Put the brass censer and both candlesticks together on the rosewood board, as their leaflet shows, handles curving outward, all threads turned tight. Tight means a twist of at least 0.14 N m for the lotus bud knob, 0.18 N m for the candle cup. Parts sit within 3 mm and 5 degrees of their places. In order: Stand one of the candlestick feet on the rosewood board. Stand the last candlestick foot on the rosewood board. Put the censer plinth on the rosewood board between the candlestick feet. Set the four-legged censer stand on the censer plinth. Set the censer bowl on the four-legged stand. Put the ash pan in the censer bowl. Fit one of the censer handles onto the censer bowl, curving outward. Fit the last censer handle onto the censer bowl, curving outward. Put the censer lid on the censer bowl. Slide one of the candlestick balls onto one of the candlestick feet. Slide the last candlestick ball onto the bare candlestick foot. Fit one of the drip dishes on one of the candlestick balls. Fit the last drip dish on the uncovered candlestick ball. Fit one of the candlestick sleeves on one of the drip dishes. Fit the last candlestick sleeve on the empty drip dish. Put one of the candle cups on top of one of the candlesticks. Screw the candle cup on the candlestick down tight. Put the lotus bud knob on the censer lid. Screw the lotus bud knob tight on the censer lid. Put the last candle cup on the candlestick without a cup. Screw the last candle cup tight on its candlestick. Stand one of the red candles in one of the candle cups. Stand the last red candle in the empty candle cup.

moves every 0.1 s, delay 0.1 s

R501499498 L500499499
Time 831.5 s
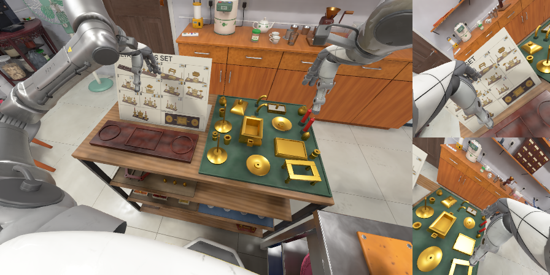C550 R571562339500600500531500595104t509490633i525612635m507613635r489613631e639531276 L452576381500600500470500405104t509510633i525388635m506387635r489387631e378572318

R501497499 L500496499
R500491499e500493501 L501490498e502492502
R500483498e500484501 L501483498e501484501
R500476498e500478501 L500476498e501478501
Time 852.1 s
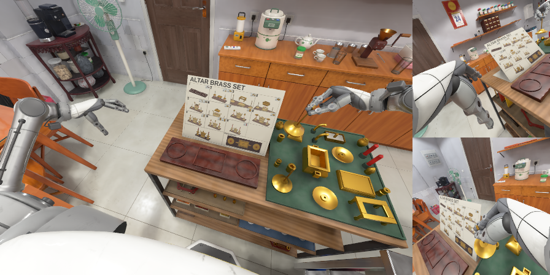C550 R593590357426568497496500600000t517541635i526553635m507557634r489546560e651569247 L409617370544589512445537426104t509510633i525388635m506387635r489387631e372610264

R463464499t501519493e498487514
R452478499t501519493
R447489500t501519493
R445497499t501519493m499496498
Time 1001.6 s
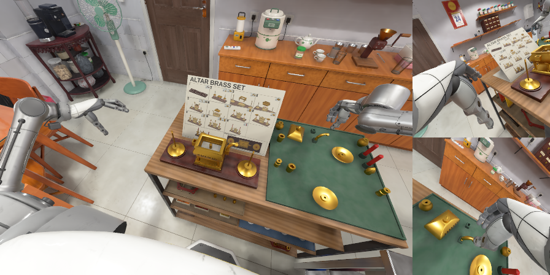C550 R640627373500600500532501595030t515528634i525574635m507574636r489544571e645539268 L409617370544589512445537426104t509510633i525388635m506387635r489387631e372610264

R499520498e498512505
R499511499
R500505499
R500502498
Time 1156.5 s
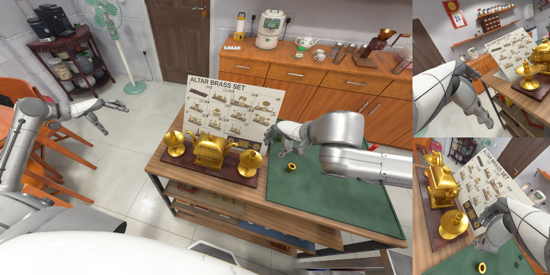C550 R566617335500600500461500592042t514522634i526580636m506580635r489544571e649557261 L410617370544589512445538426104t509510633i525388635m506387635r489387631e372609264

R538501499500481501500
R538501500500481501500
R537506500500482500500
R535512500500483500500
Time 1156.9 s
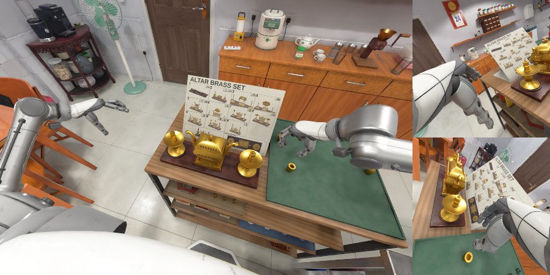C550 R583618335500600500434500575042t514522634i526580636m506580635r489544571e653541250 L410617370544589512445538426104t509510633i525388635m506387635r489387631e372609264

R527522499500486500500
R517531499499491500500
R508537498499495500500
R503536499e497518511
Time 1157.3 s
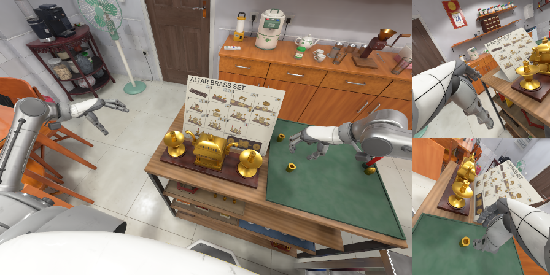C550 R593627335499600500422499563042t514522634i526580636m506580635r489544571e653542251 L410617370544589512445538426104t509510633i525388635m506387635r489387631e372609264

R500530498
R500521498
R500512498
R500505499
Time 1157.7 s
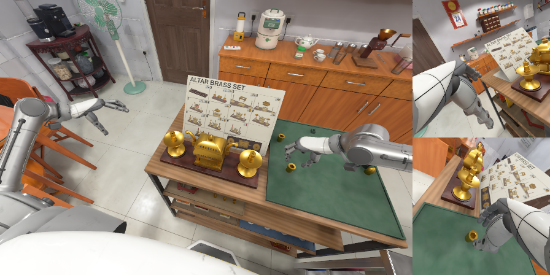C550 R593641335499600499421500561042t514522634i526580636m506580635r489544571e652549253 L410617370544589512445537426104t509510633i525388635m506387635r489387631e372609264

hold
R500500499
hold
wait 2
R501507499501500499500
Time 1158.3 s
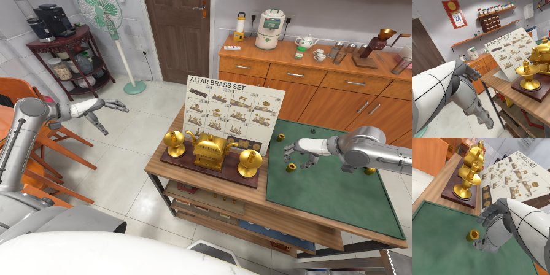C550 R593642335499600499421500561042t514522634i526580636m506580635r489544571e652550254 L410617370544589512445537426104t509510633i525388635m506387635r489387631e372609264

R501515499
R500517499
R500515499
R500512499
